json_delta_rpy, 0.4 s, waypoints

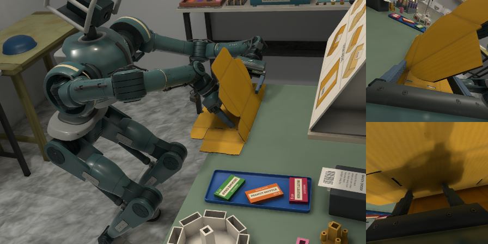R 537 -31 755, 59 1 -81, -2 100 0, 74. L 534 106 801, -7 -94 -33, -98 0 20, 100. Base. Camera 907 -1183 1529, -37 76 -53, 92 36 -14

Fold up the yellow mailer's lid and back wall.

{"right": {"position": {"x": 0.1, "y": -1.1, "z": -9.4}, "rotation": {"roll": 0.0, "pitch": 0.8, "yaw": -0.5}}, "left": {"position": {"x": 47.9, "y": 13.8, "z": -4.3}, "rotation": {"roll": 10.3, "pitch": -10.0, "yaw": -1.5}}, "base": {"forward": 0.1, "left": -0.3, "turn_left": 0.0}}
